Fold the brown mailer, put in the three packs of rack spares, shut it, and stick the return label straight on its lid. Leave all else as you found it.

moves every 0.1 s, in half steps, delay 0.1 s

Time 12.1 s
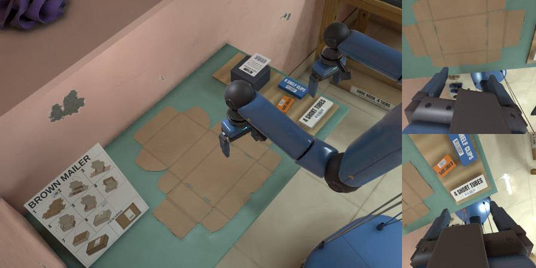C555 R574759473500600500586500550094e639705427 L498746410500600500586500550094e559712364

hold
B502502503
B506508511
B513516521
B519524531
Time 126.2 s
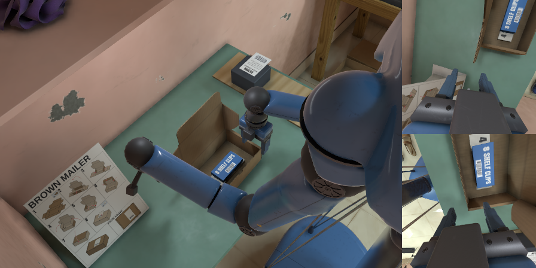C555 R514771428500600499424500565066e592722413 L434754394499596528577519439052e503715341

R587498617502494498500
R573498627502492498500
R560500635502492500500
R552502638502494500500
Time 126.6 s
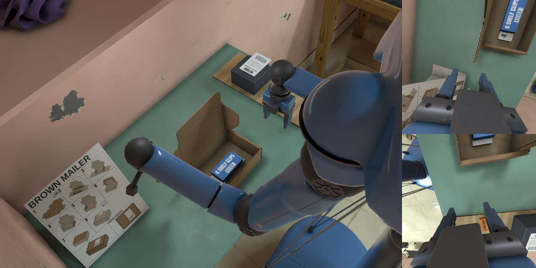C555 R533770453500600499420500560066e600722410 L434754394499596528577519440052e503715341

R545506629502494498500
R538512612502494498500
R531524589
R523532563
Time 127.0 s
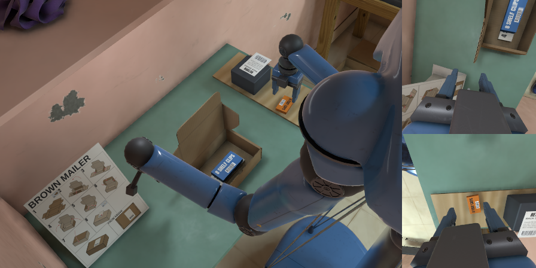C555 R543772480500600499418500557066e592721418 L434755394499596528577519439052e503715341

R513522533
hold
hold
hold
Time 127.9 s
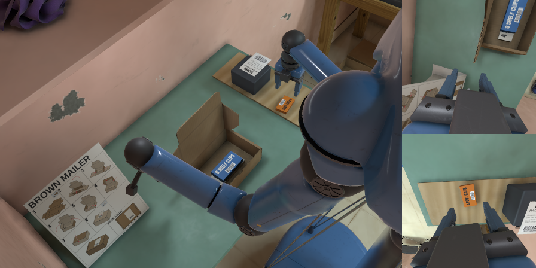C555 R546776489500600500417500556066e590721422 L434755394499596528577519439052e503715341

R495534493
R500556498
R500566500
R500568500
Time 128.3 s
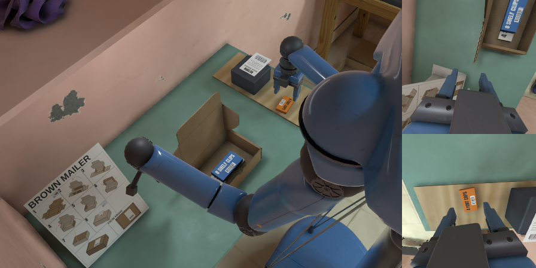C555 R545783488500600499417500556066e590721422 L434754394499596528577519439052e503715341

R500558500
R500542500
R500522500
hold
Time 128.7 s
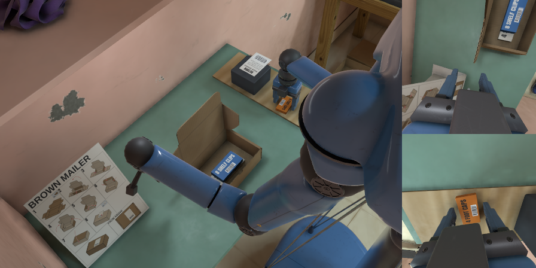C555 R545796488500600499417501556066e589721424 L434755395499596528577519439052e503715341

hold
R502500500500500500497
hold
hold
hold
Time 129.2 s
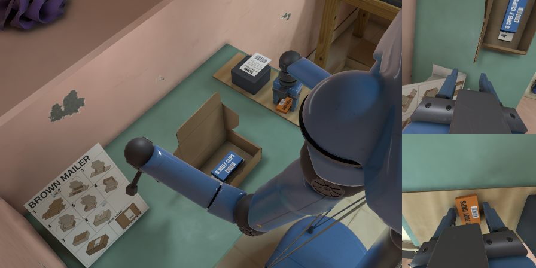C555 R545797488500600500417500556066e589721424 L434755394499596528577519439052e503715341

hold
R500498498500500500497
hold
R500500500500500500497
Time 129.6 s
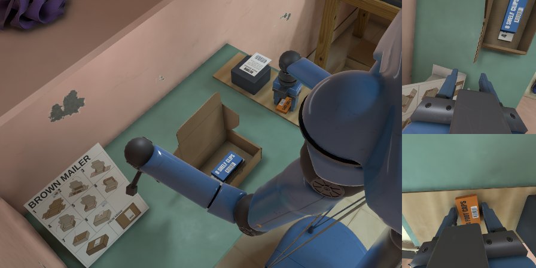C555 R545797487500600500417500556060e589721423 L434755394499596528577519439052e503715341

hold
R500498500500500500497
hold
R500500500500500500497
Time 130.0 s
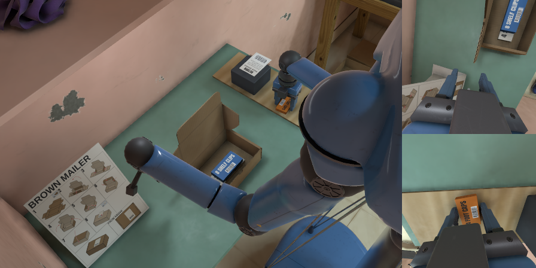C555 R545797488500600499417500556054e589721424 L434755394499596528577519439052e503715341

hold
R500500500500500500497
hold
R500500500500500500497
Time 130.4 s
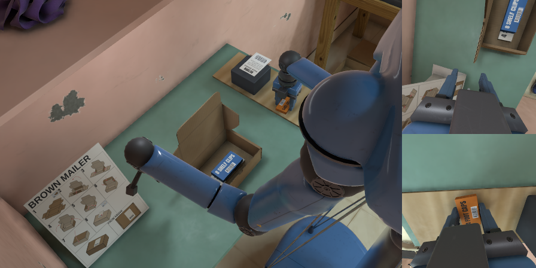C555 R545797488500600499417500556048e589721424 L434755394499596528577519439052e503715341

hold
R500498500500500500497
hold
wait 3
R500466500
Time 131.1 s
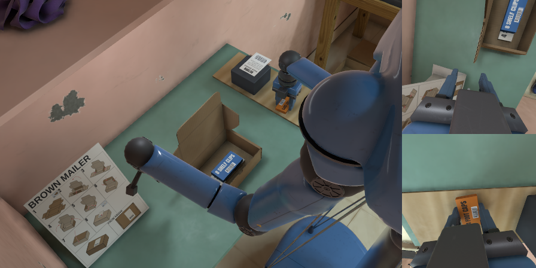C555 R545797488500600499417500556044e589721424 L434755394499596528577519439052e503715341

R500428498
R499398492500502500500
R493386477500504500500
R478412434500504500500
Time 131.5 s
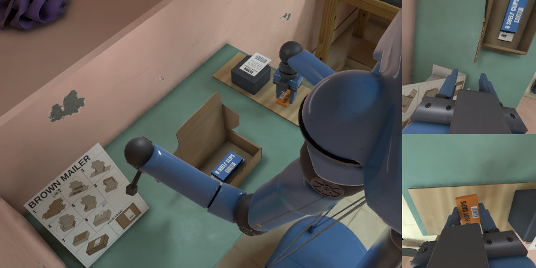C555 R545787487500600500418500557044e590721422 L434755395499596528577519439052e503715341

R464450392500506500500
R459480370500508500500
R456494365498508500500
R448500364498508500500
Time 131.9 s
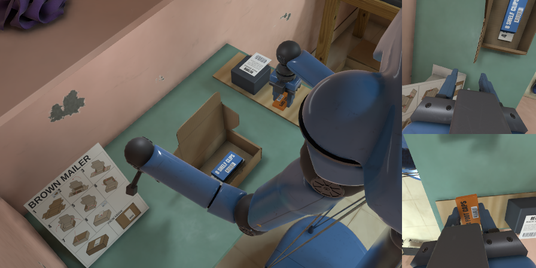C555 R539770471500600501420499560044e596722413 L434755395499596528577519439052e503715341

R439502369498508500500
R424504382498506500500
R410504392498504500500
R400504395
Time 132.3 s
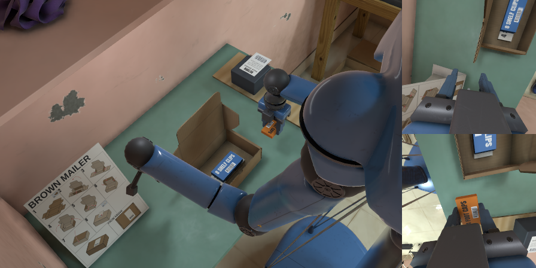C555 R525770439500600501424500565044e599722411 L434754394499596528577519439052e503715341

R395504402
R394510422
R399516446
R413518470
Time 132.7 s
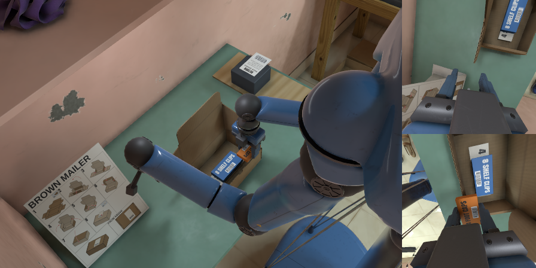C555 R502772419501600501424500565044e581720413 L434755394499596528577519439052e503715341

R430516490
R461510497
R488502500
hold
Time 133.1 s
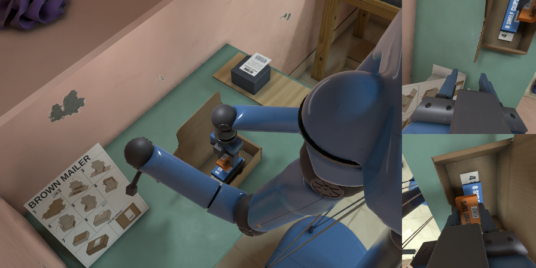C555 R488776416501600500424500565044e567717413 L434755394499596528577519439052e503715341

L502498500
hold
hold
R493522505
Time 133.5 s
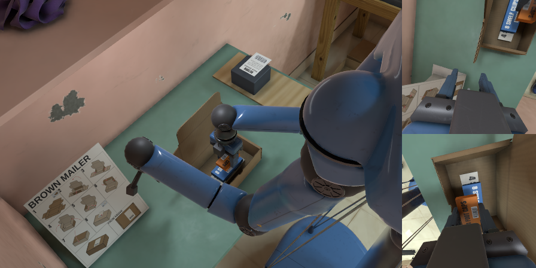C555 R488775416500600500424500565044e567717413 L434754394499596528577519439052e503715341

R487542510
R489548510
R493548505
R496540503
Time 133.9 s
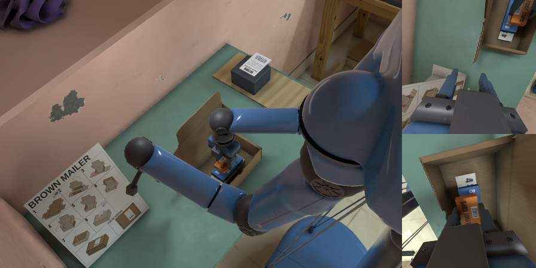C555 R486783417500600500424500565044e565716413 L434755394499596528577519439052e503715341

R498528500500500500516
hold
R502502500
hold
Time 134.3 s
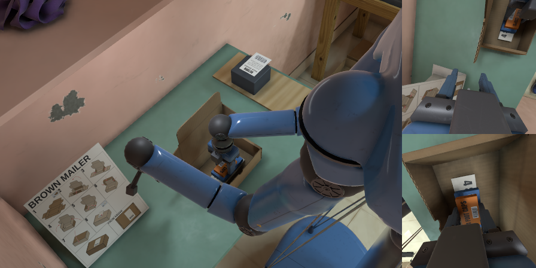C555 R485790418501600500424500565044e563715414 L434754394499596528577519439052e503715341

hold
R500500500
hold
hold
R500468500
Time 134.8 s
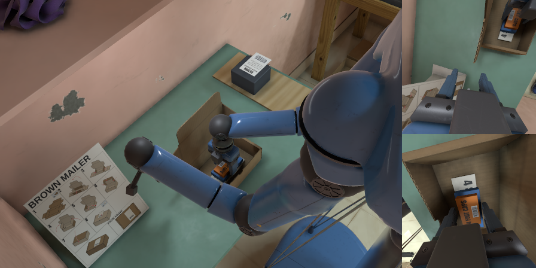C555 R485790418500600500424500565060e563715414 L434755394499596528577519439052e503715341

R502438500500504502500
R512426502499524504500
R525424506499546506497
R540434510497564510500
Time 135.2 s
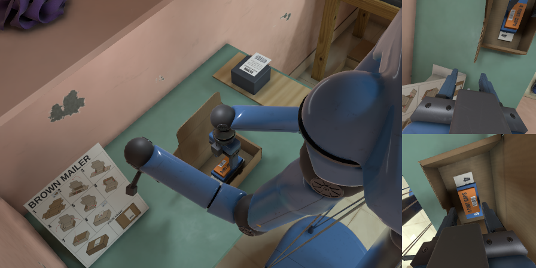C555 R487777418498600500433499574060e567716414 L434755394499596528577519439052e503715341

R551446517498578512500
R556454526498584512500
R553458533497584510500 L502500502497502496500
R549460544495582511497 L508502503487506478500
